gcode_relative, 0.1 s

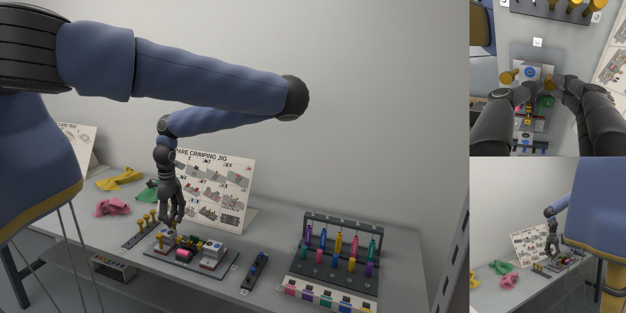R 487 -156 899, 0 0 -100, 100 8 0, 12, tips 0 -18 175, 15 17 177, -15 18 178. Base. Camera -276 -783 1543, 83 40 -38, 42 -91 -3

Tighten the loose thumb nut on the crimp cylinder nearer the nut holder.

G91 G1 X0.0 Y0.0 Z0.0 A0.0 B0.1 C0.9 S0.0
M100 (thumb) 0.0 -5.1 3.0
M100 (index) 0.0 3.0 2.0
M100 (middle) 0.0 4.0 2.0
